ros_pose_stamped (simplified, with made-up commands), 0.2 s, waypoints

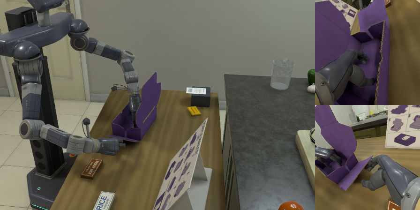R 539 -251 60, -20 76 -62, 95 29 5, 36, tips 15 21 124, 23 72 126, 6 73 125, -10 40 66, -21 39 59. L 512 19 17, 2 1 -100, -61 80 0, 60, tips 14 -10 124, 24 -89 125, 6 -80 125, -10 -41 61, -21 -40 56. Base. Camera 1214 -1364 1008, -33 80 -50, 92 38 0
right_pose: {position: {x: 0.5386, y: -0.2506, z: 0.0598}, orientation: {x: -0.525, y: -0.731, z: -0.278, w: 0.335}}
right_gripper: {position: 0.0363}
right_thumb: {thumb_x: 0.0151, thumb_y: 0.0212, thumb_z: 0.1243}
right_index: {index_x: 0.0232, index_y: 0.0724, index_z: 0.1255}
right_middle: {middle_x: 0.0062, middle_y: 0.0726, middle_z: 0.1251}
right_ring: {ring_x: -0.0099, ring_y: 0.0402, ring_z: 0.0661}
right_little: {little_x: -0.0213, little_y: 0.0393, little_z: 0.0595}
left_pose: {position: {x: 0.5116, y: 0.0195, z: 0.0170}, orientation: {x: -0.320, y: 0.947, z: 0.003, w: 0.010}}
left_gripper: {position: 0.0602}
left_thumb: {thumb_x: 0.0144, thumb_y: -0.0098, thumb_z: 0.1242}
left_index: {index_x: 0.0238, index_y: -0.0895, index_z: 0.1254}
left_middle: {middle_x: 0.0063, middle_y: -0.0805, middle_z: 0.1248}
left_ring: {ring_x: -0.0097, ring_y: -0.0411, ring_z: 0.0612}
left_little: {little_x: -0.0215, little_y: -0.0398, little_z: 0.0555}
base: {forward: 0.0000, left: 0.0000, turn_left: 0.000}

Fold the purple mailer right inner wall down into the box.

right_pose: {position: {x: 0.5372, y: -0.2398, z: 0.0753}, orientation: {x: -0.468, y: -0.782, z: -0.275, w: 0.307}}
right_thumb: {thumb_x: 0.0153, thumb_y: 0.0211, thumb_z: 0.1243}
right_index: {index_x: 0.0239, index_y: 0.0725, index_z: 0.1254}
right_middle: {middle_x: 0.0062, middle_y: 0.0723, middle_z: 0.1252}
right_ring: {ring_x: -0.0099, ring_y: 0.0402, ring_z: 0.0658}
right_little: {little_x: -0.0214, little_y: 0.0395, little_z: 0.0579}
left_pose: {position: {x: 0.5094, y: 0.0226, z: -0.0002}, orientation: {x: -0.320, y: 0.947, z: 0.010, w: 0.008}}
left_gripper: {position: 0.0455}
left_thumb: {thumb_x: 0.0155, thumb_y: -0.0186, thumb_z: 0.1243}
left_index: {index_x: 0.0230, index_y: -0.0834, index_z: 0.1260}
left_middle: {middle_x: 0.0063, middle_y: -0.0797, middle_z: 0.1247}
left_ring: {ring_x: -0.0097, ring_y: -0.0411, ring_z: 0.0582}
left_little: {little_x: -0.0205, little_y: -0.0408, little_z: 0.0535}
base: {forward: -0.0002, left: 0.0004, turn_left: 0.000}
